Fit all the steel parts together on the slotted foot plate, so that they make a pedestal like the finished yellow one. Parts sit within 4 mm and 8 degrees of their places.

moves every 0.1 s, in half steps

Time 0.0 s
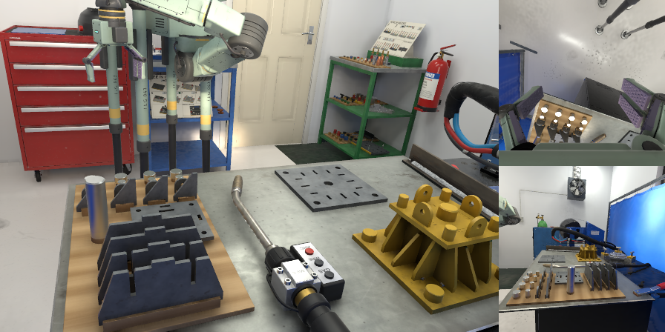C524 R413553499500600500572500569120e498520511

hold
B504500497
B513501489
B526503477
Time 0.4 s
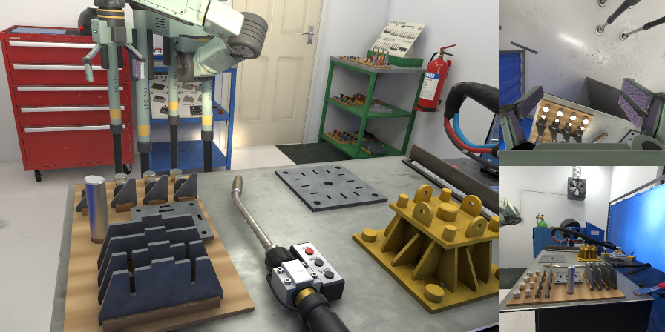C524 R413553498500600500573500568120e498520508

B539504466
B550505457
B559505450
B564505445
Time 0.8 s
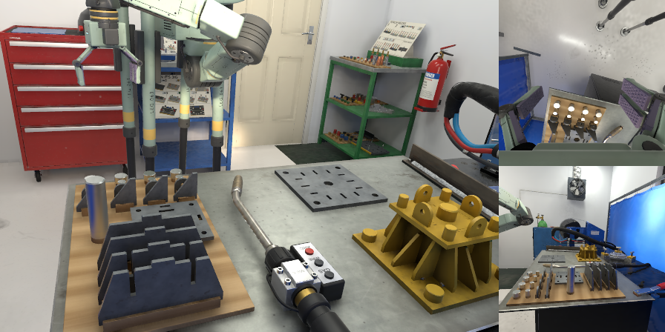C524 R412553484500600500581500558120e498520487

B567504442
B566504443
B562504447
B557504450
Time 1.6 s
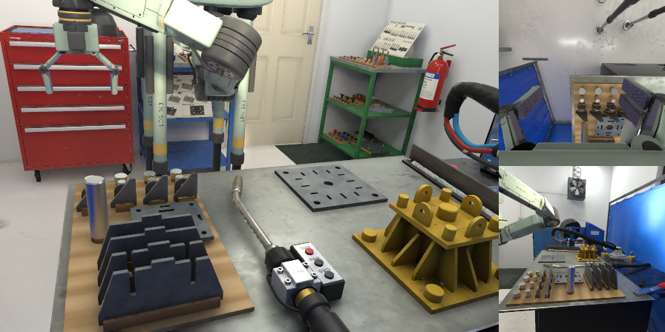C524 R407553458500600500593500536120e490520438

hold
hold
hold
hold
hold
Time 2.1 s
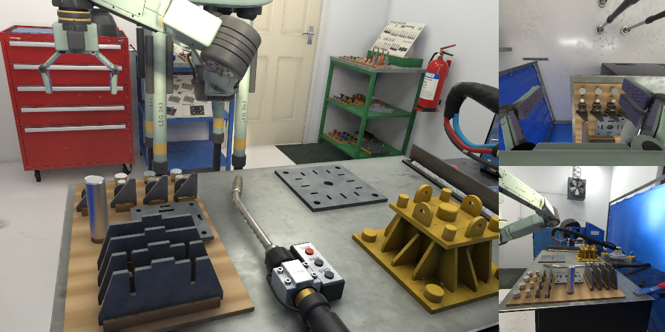C524 R407553459500600500593500536120e490520437

R504490500500500500460
R512484500500500500460
R534490498500500500460
R558504495500500500460
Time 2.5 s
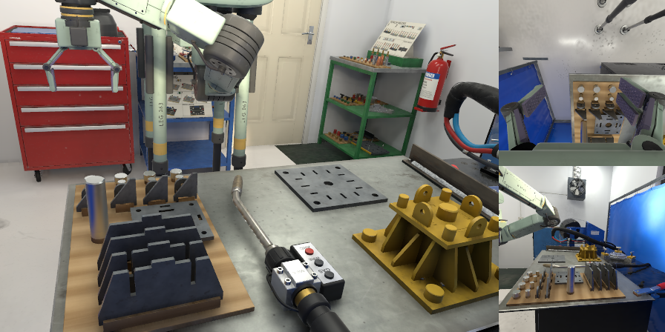C524 R408551458500600500593500536114e492520438

R578524491500500500460e592504523
R588540491500500500460e606510531
R594552491500500500460e611518539
R594556493500500500460e609524545
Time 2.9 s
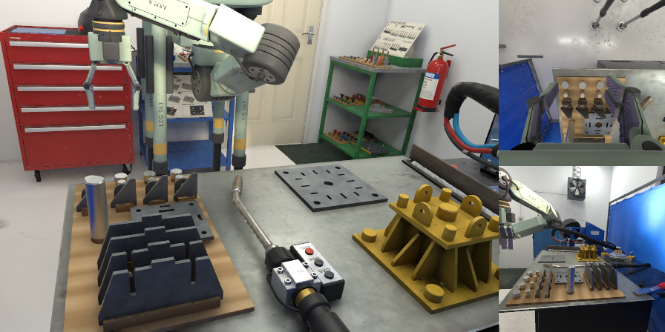C524 R427558457500600500593501536074e513523443

R594558491e605528551
R592558493e603522563
R588558491502502498500e595528565
R586560493e589528571
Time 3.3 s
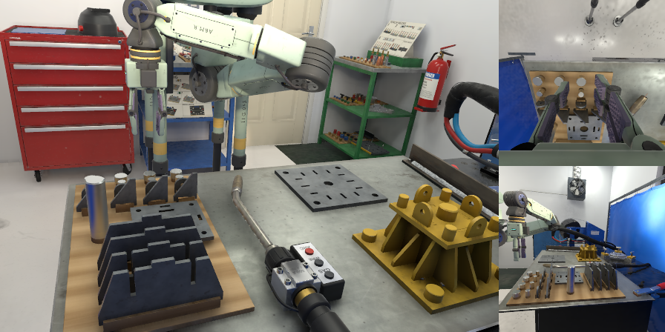C524 R446570455500600500593500536044e534529456

R574560493e575522569
R562560495e561524559
R542554495
R528548498
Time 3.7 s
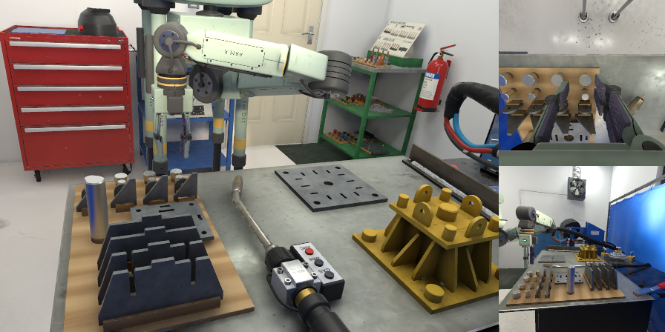C524 R459583454500600501593500536044e547535467

R512534498
R504524500
hold
hold
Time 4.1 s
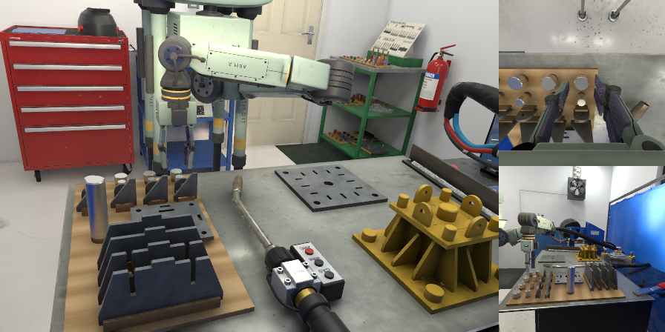C524 R460588454500600501593500536044e549538469

hold
R500500500
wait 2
R500504498
R500510498
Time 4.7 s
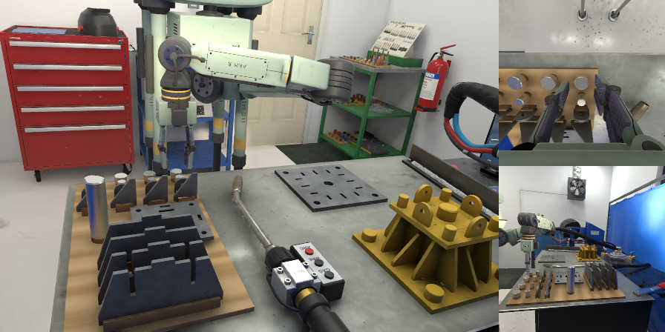C524 R460588454500600500593500536044e549538468

R500520498
R500524500
R500522500
R498516500500500502460
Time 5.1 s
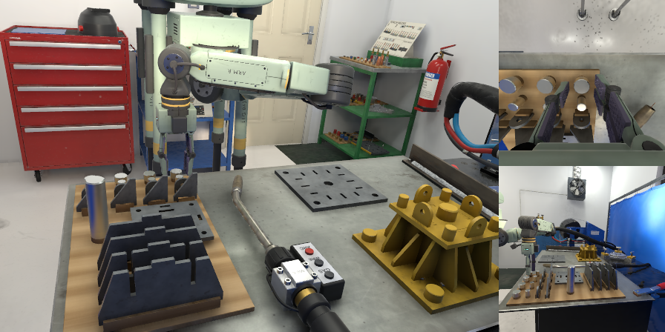C524 R460593453500600501593499536043e549540468

R500510500498500500460
R500506500500500500460
R500502500500500500463
hold
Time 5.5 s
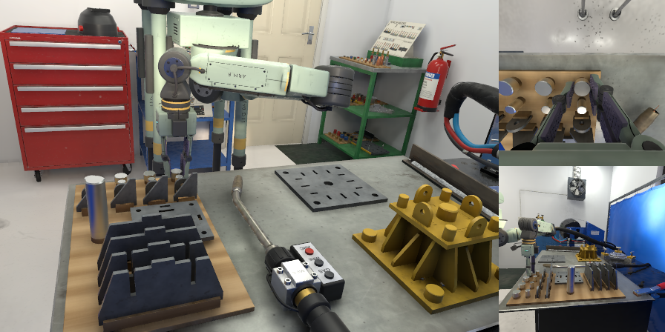C524 R460594453500600500593500536027e549541468

hold
R500490500
R500476500
R502454502
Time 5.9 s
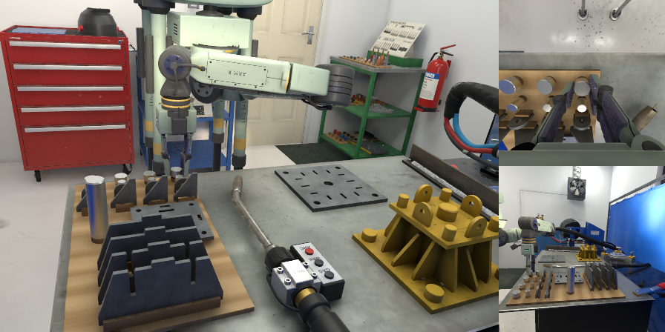C524 R460592453500600500593500536026e549540468

R510438502
R534428508
R562432515e541464583
R588452523e556460627
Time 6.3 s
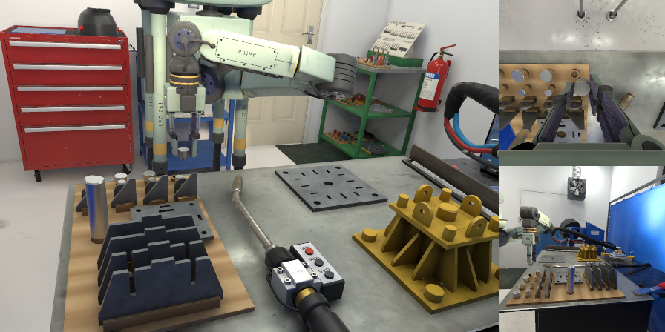C524 R465580455500600500593500536026e553535477

R604474527e556474651
R606492529e546492657
R608498531e532498662
R610500533e518500666
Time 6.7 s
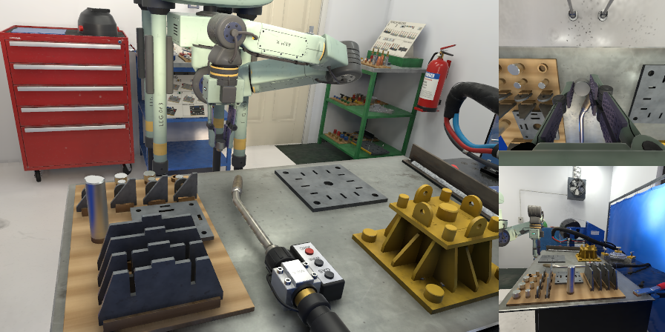C524 R488575461499600500593501536026e563532510

R608500535e502502658
R608500537e486498654
R609500541e474500644
R605508541e466500632
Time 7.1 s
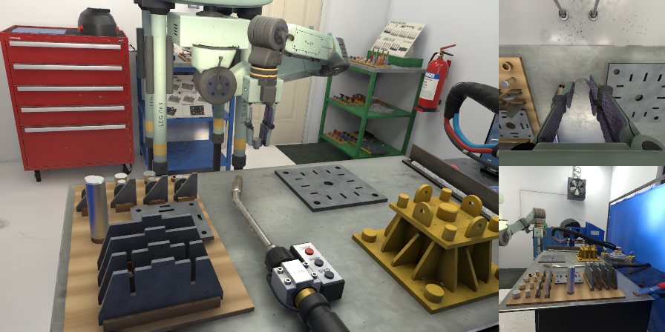C524 R511575469499600500593501536026e561533542

R601522539e467518608
R582542533e477538578
R560556523
R534562514500500496500
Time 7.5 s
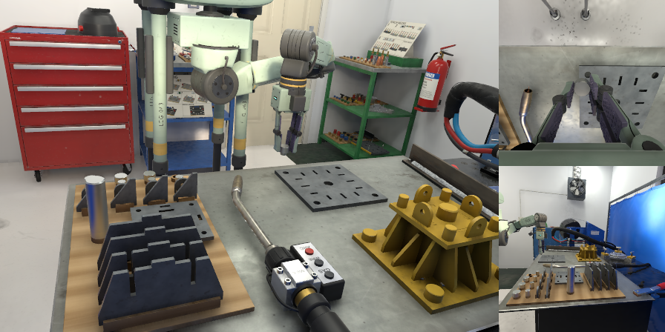C524 R528583476499600500593501536026e556540560

R516558506
R504544502
R500526500
R500512498
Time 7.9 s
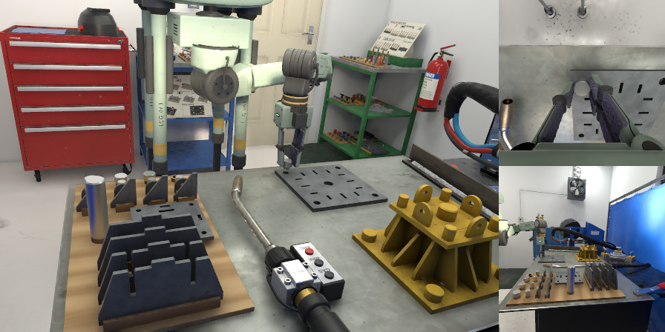C524 R530592477500600500593500536026e556545562

hold
R500500500
hold
hold
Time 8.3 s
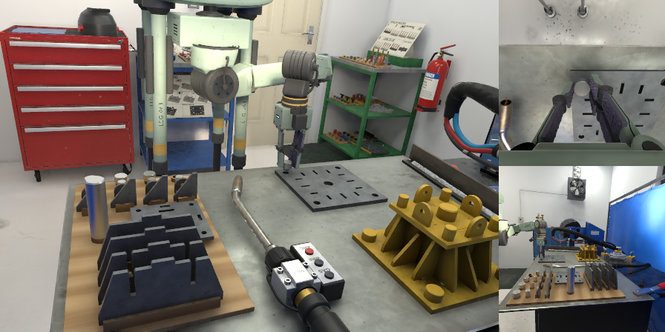C524 R530593476500600500593500536026e556546562

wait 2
R500504498
R498508498
R498510498
R500508500
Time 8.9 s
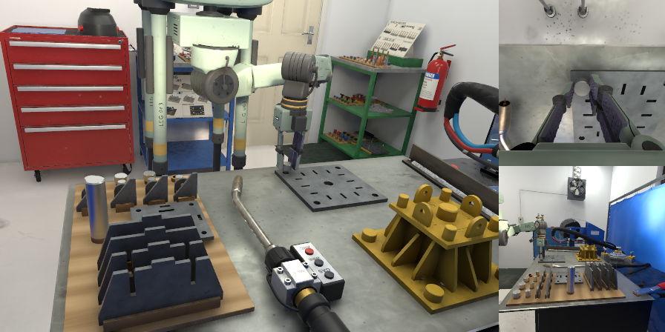C524 R530594476500600500593500536026e556546561

R500508500
R500508502
R500508500
R500508500
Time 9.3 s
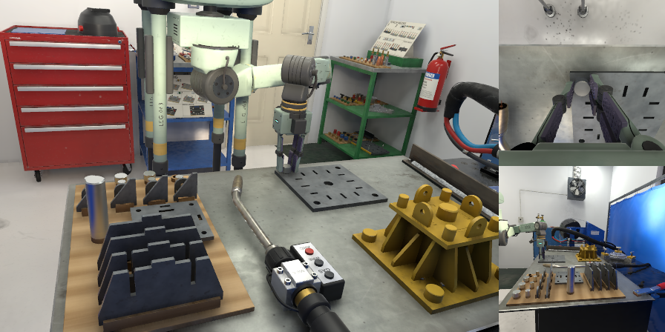C524 R530596476500600500593500536026e556547562

R500508500
R500506500
R500504500
hold
hold
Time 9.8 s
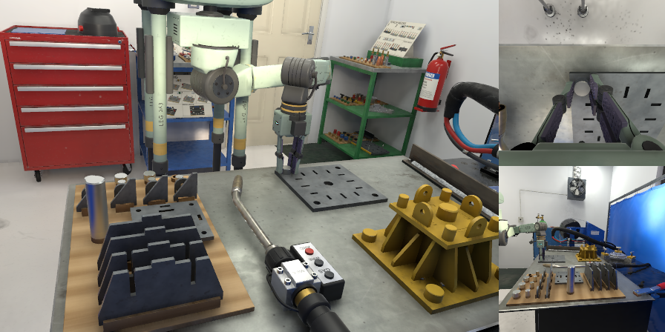C524 R530597476500600500593500536026e556548562

R500504500500500500513
hold
hold
hold
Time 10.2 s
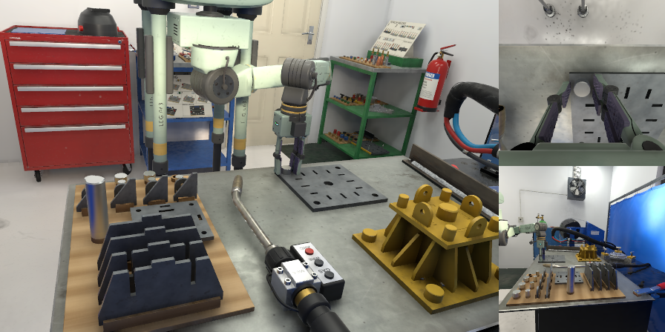C524 R530597476500600500593500536039e556548562

hold
hold
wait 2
R500488500
R500474500
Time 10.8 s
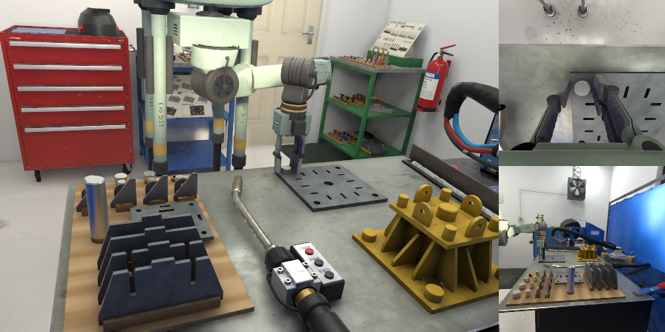C524 R530596476500600500593500536039e556548562

R500452500
R494436498500500500504
R472426488
R448428479e511438454
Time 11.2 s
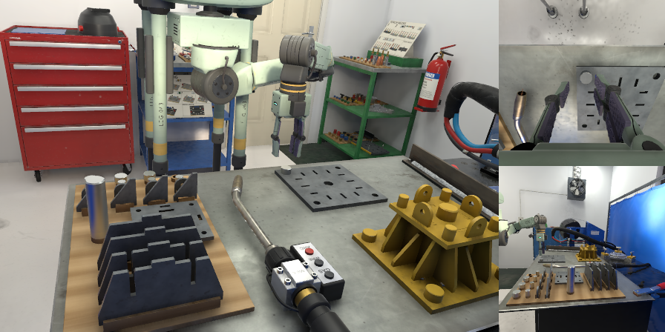C524 R528584475500600500593500536043e556541559

R422448467e515430430
R405474461e517436412
R397494459e515442400
R393502459e507438390
